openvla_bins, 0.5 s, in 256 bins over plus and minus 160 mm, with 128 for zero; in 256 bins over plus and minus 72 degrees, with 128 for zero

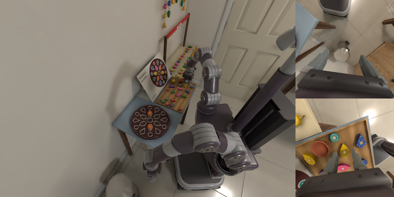R 386 -154 1396, 4 65 76, 78 45 -43, 43. L 26 421 818, 5 65 76, 2 76 -65, 94. Base. Camera 1030, -5 -65 -76

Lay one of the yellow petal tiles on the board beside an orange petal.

127 136 135 128 128 128 116 128 128 128 128 128 128 255 128 128 128
